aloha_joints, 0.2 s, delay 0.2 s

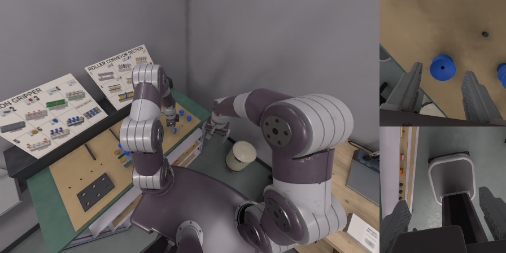R joints -38 15 17 105 0 43 38, 348 36 1062, 0 0 -100, 0 -100 0, 94. L joints 20 22 37 98 0 23 -87, 392 307 932, 0 -1 -100, 92 39 -1, 54. Torso joints 769. Base. Camera 7 29 1632, 51 21 -83, 38 -92 0
[0.344, 0.385, 0.642, 1.710, 0.007, 0.409, -1.516, 0.57, -0.664, 0.266, 0.293, 1.839, -0.001, 0.745, 0.664, 1.00, 0.769, 0.000, 0.000, 0.000]

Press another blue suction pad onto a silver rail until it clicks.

[0.339, 0.430, 0.661, 1.685, 0.010, 0.370, -1.514, 0.57, -0.663, 0.267, 0.292, 1.838, -0.001, 0.746, 0.663, 1.00, 0.769, 0.000, 0.000, 0.000]
